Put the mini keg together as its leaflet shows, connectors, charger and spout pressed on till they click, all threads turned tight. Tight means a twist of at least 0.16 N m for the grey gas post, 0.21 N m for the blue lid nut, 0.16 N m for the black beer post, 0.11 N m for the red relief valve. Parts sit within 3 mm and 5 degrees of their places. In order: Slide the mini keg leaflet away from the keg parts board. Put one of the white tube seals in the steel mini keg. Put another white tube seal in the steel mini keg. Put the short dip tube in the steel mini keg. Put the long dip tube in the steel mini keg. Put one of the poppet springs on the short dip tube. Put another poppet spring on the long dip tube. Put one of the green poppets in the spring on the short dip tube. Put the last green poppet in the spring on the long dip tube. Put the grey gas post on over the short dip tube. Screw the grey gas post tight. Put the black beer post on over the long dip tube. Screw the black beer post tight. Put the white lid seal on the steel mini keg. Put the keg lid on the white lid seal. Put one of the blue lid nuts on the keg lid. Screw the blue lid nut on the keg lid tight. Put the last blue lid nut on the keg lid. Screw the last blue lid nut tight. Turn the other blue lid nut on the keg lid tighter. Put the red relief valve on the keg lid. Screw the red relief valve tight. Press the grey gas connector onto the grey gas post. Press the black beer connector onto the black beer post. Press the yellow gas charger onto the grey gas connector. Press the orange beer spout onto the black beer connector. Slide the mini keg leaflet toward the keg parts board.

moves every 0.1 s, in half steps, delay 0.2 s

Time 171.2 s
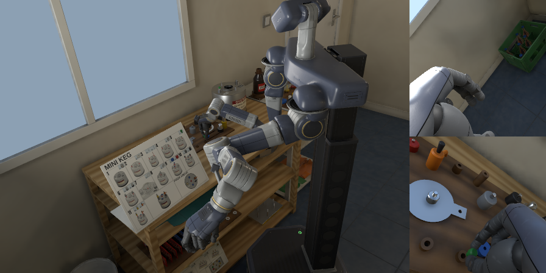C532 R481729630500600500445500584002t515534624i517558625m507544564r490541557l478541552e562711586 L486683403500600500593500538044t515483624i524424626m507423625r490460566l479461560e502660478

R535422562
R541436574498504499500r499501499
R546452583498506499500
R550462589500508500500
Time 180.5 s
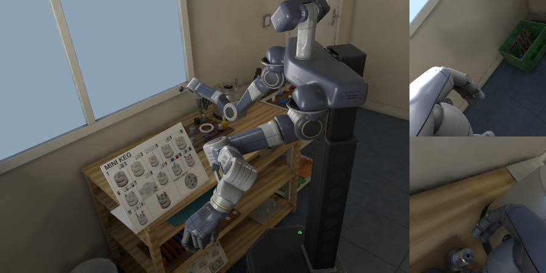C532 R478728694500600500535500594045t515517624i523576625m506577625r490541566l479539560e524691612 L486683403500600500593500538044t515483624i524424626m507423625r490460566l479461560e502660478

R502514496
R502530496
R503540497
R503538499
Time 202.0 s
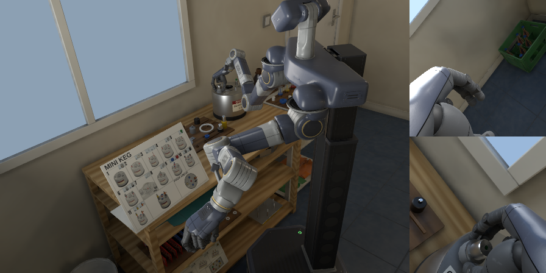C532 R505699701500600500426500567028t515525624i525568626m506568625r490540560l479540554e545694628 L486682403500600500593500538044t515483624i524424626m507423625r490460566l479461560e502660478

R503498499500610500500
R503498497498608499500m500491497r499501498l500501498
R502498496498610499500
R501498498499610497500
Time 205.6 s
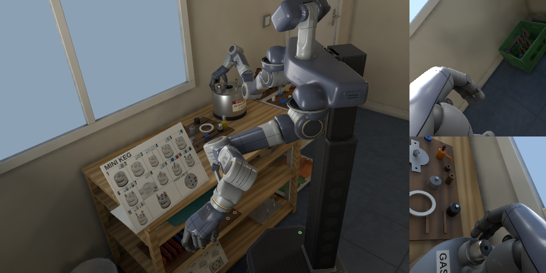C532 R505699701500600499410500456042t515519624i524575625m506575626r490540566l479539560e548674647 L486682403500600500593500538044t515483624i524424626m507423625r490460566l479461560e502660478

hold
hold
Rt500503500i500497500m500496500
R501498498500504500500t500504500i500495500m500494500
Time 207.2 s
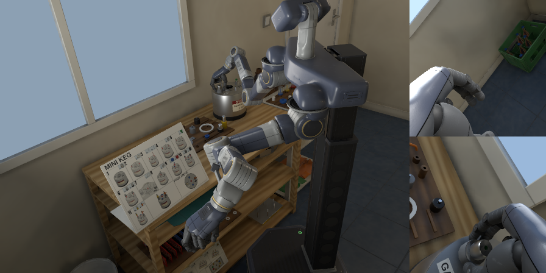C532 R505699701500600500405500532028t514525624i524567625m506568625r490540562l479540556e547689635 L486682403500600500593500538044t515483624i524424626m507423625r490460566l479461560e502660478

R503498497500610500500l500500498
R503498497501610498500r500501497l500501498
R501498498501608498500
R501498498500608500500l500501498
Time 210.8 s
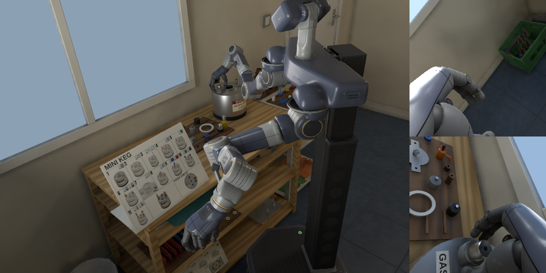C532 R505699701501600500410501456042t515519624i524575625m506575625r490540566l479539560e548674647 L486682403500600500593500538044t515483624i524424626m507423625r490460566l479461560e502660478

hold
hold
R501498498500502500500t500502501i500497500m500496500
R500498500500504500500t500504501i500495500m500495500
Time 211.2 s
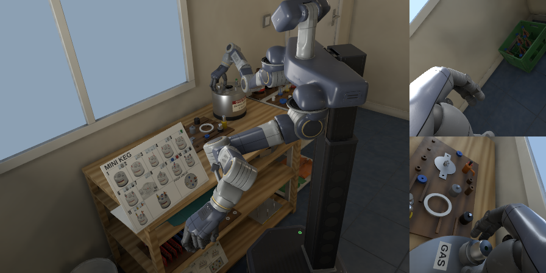C532 R506699701500600500412500452042t515519624i524575625m506575625r490540566l479539560e548671649 L486682403500600500593500537044t515483624i524424626m507423625r490460566l479461560e502660478

R501498498500506500500t500504500m500495500
R501498498502506501500t500505500i500495500m500495500
R503498499502504501500t500505500i500495500m500495500
R503498497500504500500t499500500i500495500m500499500
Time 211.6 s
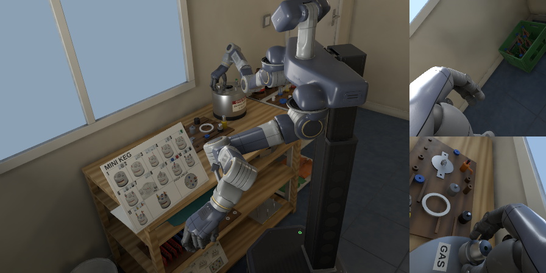C532 R505699701500600500411500455033t515522625i524570625m506569626r490540566l479539560e548672648 L486682403500600500593500538044t515483624i524424626m507423625r490460566l479461560e502660478

R503498497500504500500t500504499i499499500m500497499
R503498499500512500500t501511498i499496499m500494498r500500498l500500498
R503498499500550500500t502518496i499494498m499491497r500500497l501500497
R503498499500588500500t502518495i499492497m499491496
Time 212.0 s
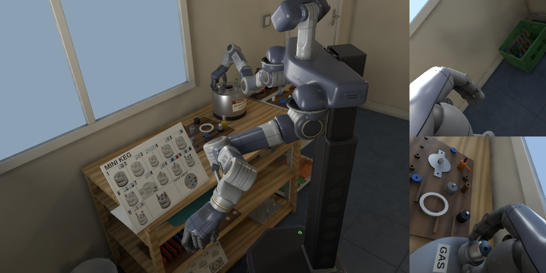C532 R505699701500600500408500460031t515523625i524568626m507569626r490540565l478539559e548674647 L486682403500600500593500538044t515483624i524424626m507423625r490460566l479461560e502660478

R501498498500606500500t502519495i499491498m499489496r500500497l501501497
R501498498500610500500r500500497
R503498499500610500500l501500498
R503498499500608500500r500500497l500500498
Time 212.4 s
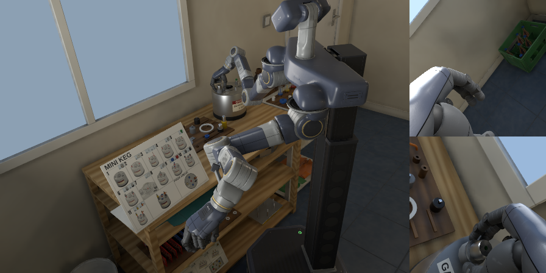C532 R505699701500600500409500542029t515525624i524568625m506568625r490540561l479540555e546689634 L486682403500600500593500538044t515483624i524424626m507423625r490460566l479461560e502660478

R503498499500608500500
R503498499500610500500r500501497l500500498
R503498497500610500500
R503498497501610498500l500501498
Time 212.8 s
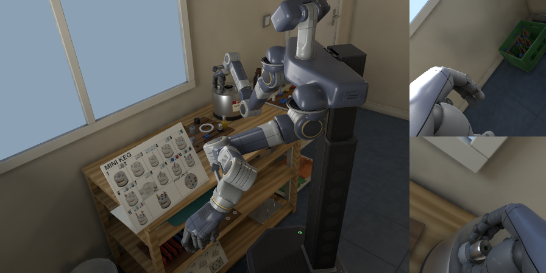C532 R505699701499600500469500595029t515525624i524568626m506568625r490541558l479540553e542696623 L486683403500600500593500538044t515483624i524424626m507423625r490460566l479461560e502660478

R503498499499610497500
R503498499498610499500r500501499e450460517
R503498497500610500500
R503498497501610498500r499501499l500501499
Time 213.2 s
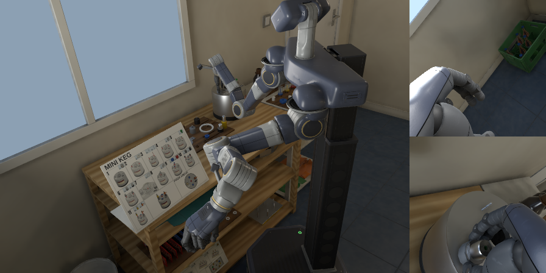C532 R505699701499600500549501587029t515525624i524568626m506568625r490541557l478541551e532691623 L486683403500600500593500537044t515483624i524424626m507423625r490460566l479461560e502660478

R503498499498610499500
R503496497500602500500
R502496496501564498500
hold
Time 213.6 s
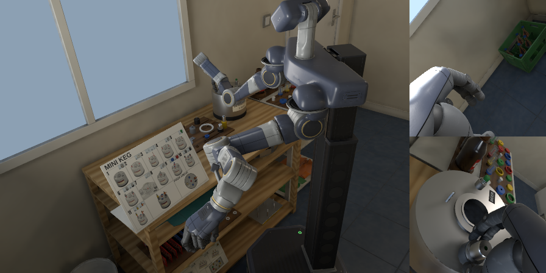C532 R505699701500600500594500535029t516524624i524567626m506568625r490542556l478542551e521675630 L486682403500600500593500537044t515483624i524424626m507423625r490460566l479461560e502660478

Rt500515496i498492498m500491497r500501500
Rt500513497i498493498m500492498
Rt500510498i499495499m500494498
Rt500504499i500498499m500498499
R503496497499496502500t500499500i501501500m500501500r500499500
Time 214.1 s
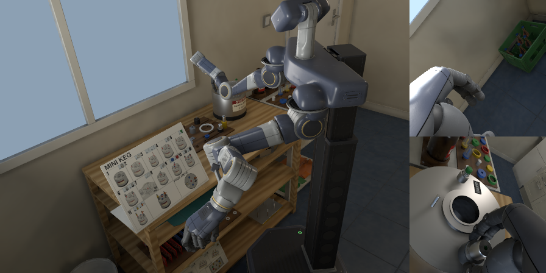C532 R505699701501600500597499525029t516524624i524568626m506568626r490543556l478542551e520671632 L486682403500600500593500538044t515483624i524424626m507423625r490460566l479461560e502660478

R503496497499492502500t500498500i500502500m500502500
R503498497502484501500t500497500i500503500m500503500
R501498498502448501500t500496500i500504500m500504500
R503500499500410500500t500496500i500505500m500505500r500499504l501498502
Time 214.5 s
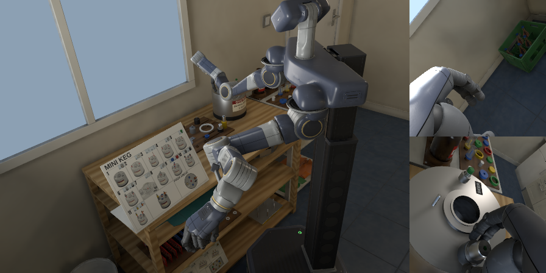C532 R505699701500600500593500536035t516521625i524571626m506571626r490542556l478542551e521674631 L486682403500600500593500538044t515483624i524424626m507423625r490460566l479461560e502660478

R503498497500394500500t499498500l501498505
R503498497500390500500r500499507
R503498499500390500500e558554480
R503498499500390500500r500500504l500500503
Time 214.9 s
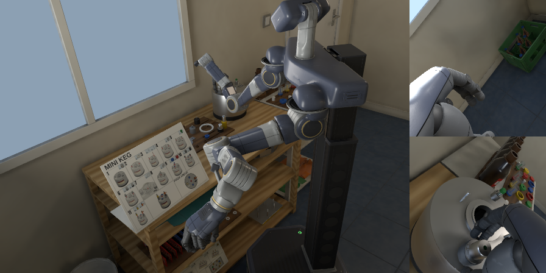C532 R505699701500600500539500592042t515518625i524575626m506576626r490540562l479539555e530689623 L486683403500600500593500538044t515483624i524424626m507423625r490460566l479461560e502660478

R503500499500390500500r500500502l500500503
R503500499500390500500r500500502
R502498501499390502500l500500502
R502498501499390502500i499500500r500500501
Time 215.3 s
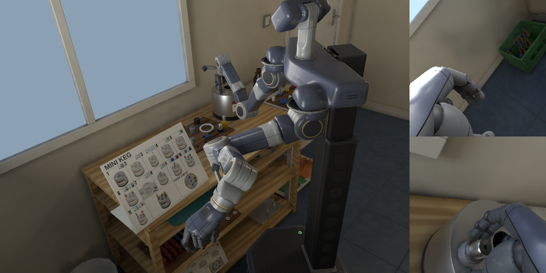C532 R505699700501600500458501591042t515518625i524575626m506576626r490540565l478539558e541696623 L486683403500600500593500538044t515483624i524424626m507423625r490460566l479461560e502660478

R502498501499390502500
R503498499499390502500
R503498499499390502500
R503498499497390501500
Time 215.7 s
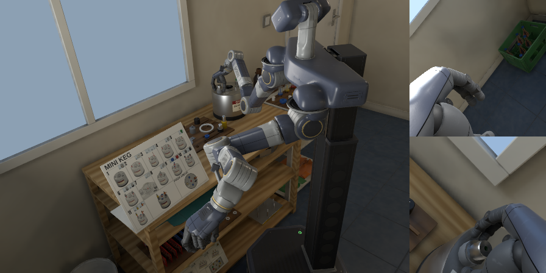C532 R505699701501600501408501540042t515518625i523575626m506576626r490540566l478539559e546690633 L486682403500600500593500538044t515483624i524424626m507423625r490460566l479461560e502660478

R503498499497392501500
R503496499499398502500
R503496497499434502500
hold
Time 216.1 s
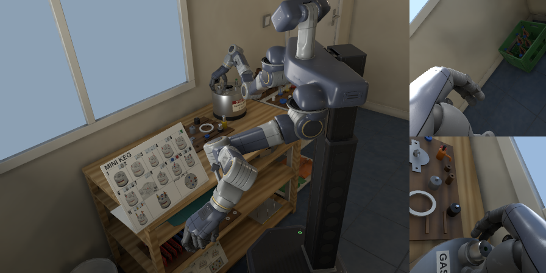C532 R505699701500600500408500461042t515518625i523575626m506576626r490540566l478539559e547674647 L486682403500600500593500537044t515483624i524424626m507423625r490460566l479461560e502660478

hold
hold
R503498499t500504500i500496500m500495500
R502498501500504500500t500506500i500494500m500494500
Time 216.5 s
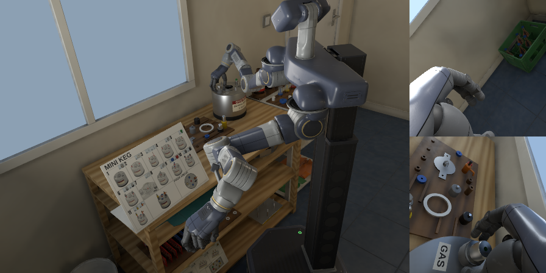C532 R505699701500600500412500452042t515518625i523575626m506576626r490540566l478539559e547671649 L486682403500600500593500537044t515483624i524424626m507423625r490460566l479461560e502660478

R503498499500506500500i500494500m500494500
Rt500505500i500494500m500494500
R501498498502504501500t500500499i500499500m500497500
R501498498500506500500t501510498i500495499m500494498r500500499l501500499
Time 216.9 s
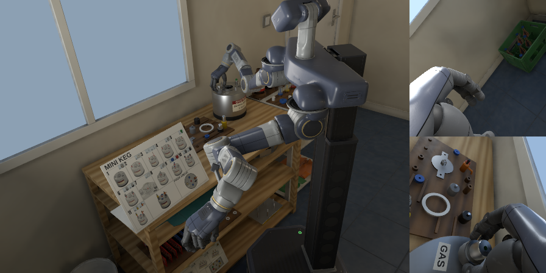C532 R505699701500600500411500455031t515523625i524569626m506569626r490540566l478539559e547672648 L486682403500600500593500538044t515483624i524424626m507423625r490460566l479461560e502660478

R503498499500506500500t502521494i499490497m499490495r500500497l501500498
R503498499500510500500t503530491i498486496m499487494l501500497
R503498499500544500500t503528491r500500497
R501498498500580500500t503528491i498486496m500486495r500500497l501500498
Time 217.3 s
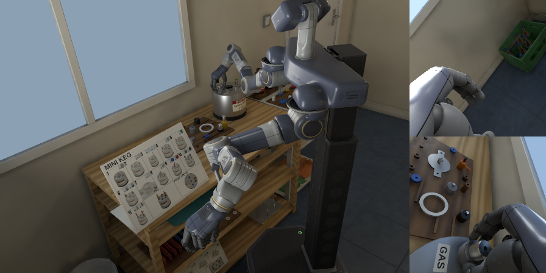C532 R505699701500600500408500460028t515525624i524568625m506568625r490540564l479539557e547674647 L486682403500600500593500538044t515483624i524424626m507423625r490460566l479461560e502660478

R501498498502596501500l501501498
R501498498500600500500r500500497l500500498
R503498499500600500500
R503498499500598500500r500501497l500500498
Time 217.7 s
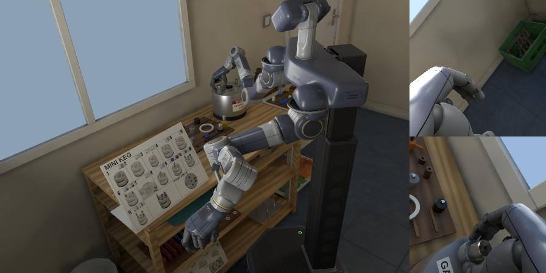C532 R505699701500600500406500534028t515525624i524568625m506568625r490540560l479540554e546688636 L486682403500600500593500538044t515483624i524424626m507423625r490460566l479461560e502660478

R503498499500598500500
R503498499500592500500
R503496499500558500500r500501498l500501498
R503496499500522500500
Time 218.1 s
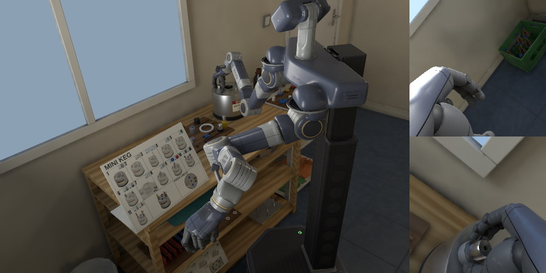C532 R505699701500600500449500586028t515525624i524568625m506568626r490541558l479540553e543695625 L486683403500600500593500538044t515483624i524424626m507423625r490460566l479461560e502660478

hold
Rr499501499l500501500
R503498499500502500500
R503498499500522500500
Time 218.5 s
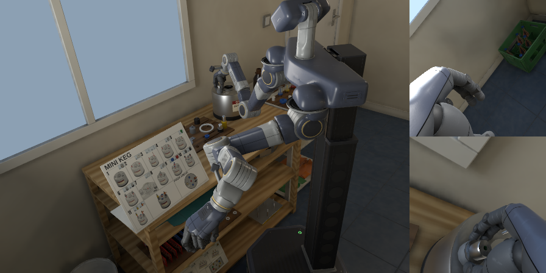C532 R505699701500600500453500588028t515525624i524568625m506568626r490542556l478541551e542696624 L486682403500600500593500538044t515483624i524424626m507423625r490460566l479461560e502660478

R503496497500540500500
R503496497500544500500
R503498499500540500500
R503496499501538498500
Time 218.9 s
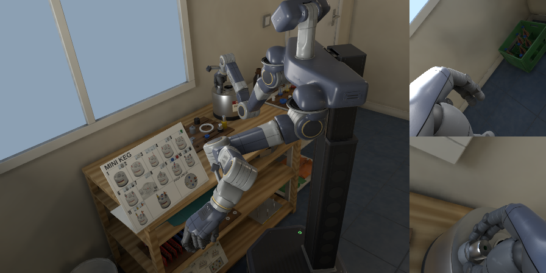C532 R505699701499600500475500597028t515525624i524568625m506568626r490542556l478542551e540696622 L486682403500600500593500538044t515483624i524424626m507423625r490460566l479461560e502660478

R503496497501536498500
R503498497500536500500t506528490r500501500
R503496497500538500500
R505496498500538500500
